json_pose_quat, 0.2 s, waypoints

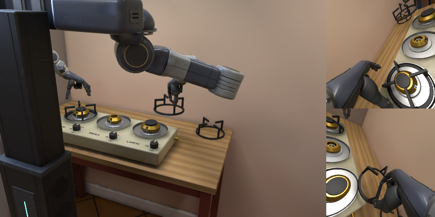R 541 -184 212, 0 -1 -100, 77 64 -1, 29, tips 15 17 124, 15 77 125, 7 45 63, -10 42 56, -22 41 51. L 482 331 180, 0 0 -100, -82 57 0, 96, tips 16 12 123, 24 -106 124, 6 -106 125, -10 -41 66, -21 -39 60. Base. Camera -564 -544 637, 87 32 -37, 36 -93 3
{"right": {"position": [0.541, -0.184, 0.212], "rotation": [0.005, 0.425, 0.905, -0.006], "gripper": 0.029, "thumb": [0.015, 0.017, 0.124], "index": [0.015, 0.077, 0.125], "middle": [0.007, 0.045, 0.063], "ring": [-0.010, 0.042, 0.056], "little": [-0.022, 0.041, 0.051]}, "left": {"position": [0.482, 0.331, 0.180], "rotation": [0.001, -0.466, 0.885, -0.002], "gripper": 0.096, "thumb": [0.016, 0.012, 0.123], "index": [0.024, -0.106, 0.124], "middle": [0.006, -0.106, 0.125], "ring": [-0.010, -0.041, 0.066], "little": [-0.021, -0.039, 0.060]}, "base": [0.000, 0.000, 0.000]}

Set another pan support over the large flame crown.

{"right": {"position": [0.491, -0.168, 0.226], "rotation": [0.003, 0.413, 0.911, -0.002], "gripper": 0.014, "thumb": [0.017, 0.047, 0.116], "index": [0.019, 0.047, 0.117], "middle": [0.006, 0.044, 0.063], "ring": [-0.011, 0.043, 0.056], "little": [-0.022, 0.042, 0.051]}}
